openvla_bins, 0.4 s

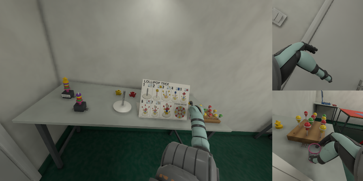R 497 222 783, -6 41 91, 98 21 -3, 19, tips 13 17 104, 12 60 105, 5 37 53. L -424 330 -295, -47 -51 73, 72 26 64, 81, tips 13 10 103, 18 -89 104, 3 -89 105. Base. Head -58 23. Camera 517, 18 -86 -48

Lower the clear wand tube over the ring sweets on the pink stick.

132 103 113 128 128 128 13 128 128 128 128 128 128 128 128 128 128 128 128 128 128 128 255 128 128 128 128 128 128 128 128 128 128 128 128 128 128
